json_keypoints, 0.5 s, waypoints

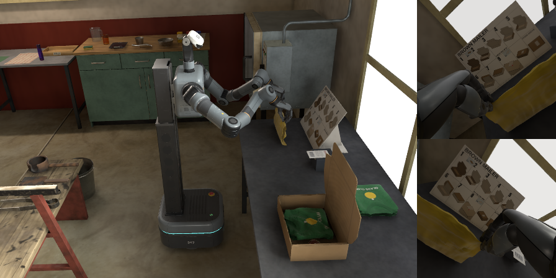R 615 -125 178, 8 1 -100, 100 1 8, 0, tips 15 37 124, 24 50 125, 6 51 125, -13 47 121. L 613 109 181, 9 0 -100, -100 0 -9, 0, tips 15 -36 124, 24 -49 124, 6 -48 125, -13 -48 121. Base. Camera 227 -2208 1210, -3 87 -48, 100 1 -4
{"right": {"points": [605.7, -125.7, 297.5, 604.8, -125.1, 177.1, 624.7, -124.8, 178.6], "thumb": [14.9, 36.6, 124.2], "index": [23.7, 49.6, 124.7], "middle": [5.6, 51.2, 125.2], "ring": [-12.6, 47.1, 121.1]}, "left": {"points": [602.4, 109.3, 300.3, 603.3, 109.3, 179.9, 623.2, 109.4, 181.7], "thumb": [15.3, -36.1, 123.9], "index": [23.6, -48.6, 124.4], "middle": [5.6, -48.3, 124.6], "ring": [-12.6, -47.9, 121.3]}, "base": [0.0, 0.0, 0.000]}

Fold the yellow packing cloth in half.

{"right": {"points": [558.7, -126.2, 263.4, 571.6, -125.8, 143.6, 591.2, -125.6, 147.4], "thumb": [21.9, 73.0, 106.7], "index": [21.7, 28.5, 114.6], "middle": [5.6, 39.8, 119.3], "ring": [-13.1, 47.8, 121.1]}, "left": {"points": [555.6, 109.2, 265.5, 570.9, 109.0, 146.1, 590.5, 109.2, 150.2], "thumb": [21.1, -70.9, 107.3], "index": [21.6, -28.6, 114.3], "middle": [5.6, -38.0, 118.6], "ring": [-12.2, -47.9, 121.3]}}
